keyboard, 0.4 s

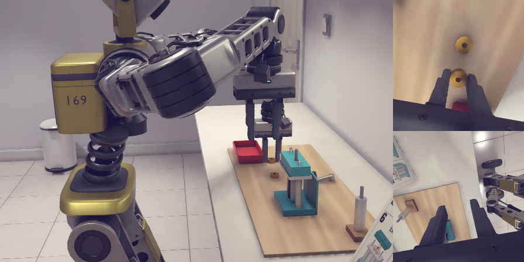R 122 288 921, 0 100 0, -100 0 -6, 37. L 214 525 1425, -1 100 0, -100 -1 -6, 26. Base. Camera 581, -1 29 96, 100 3 0

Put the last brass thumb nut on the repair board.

L> a1 f25 l1 x26
